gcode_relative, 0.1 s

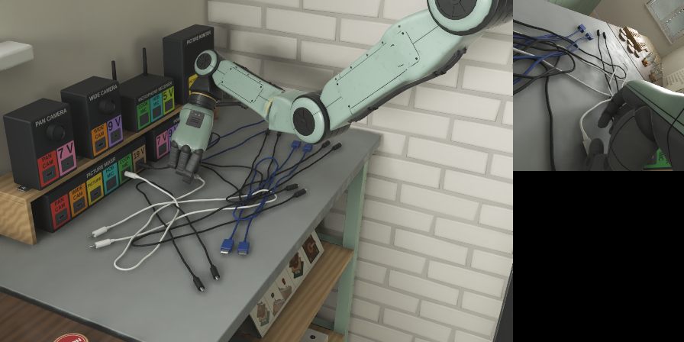R 659 -102 12, 20 6 -98, -28 96 0, 10, tips 23 35 128, 24 77 130, 8 52 89, -14 48 79. Base. Camera -47 1004 707, 39 -80 -46, -90 -45 2

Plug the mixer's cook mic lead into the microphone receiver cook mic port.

G91 G1 X-0.1 Y0.8 Z5.2 A0.0 B0.0 C-2.5 S10.5
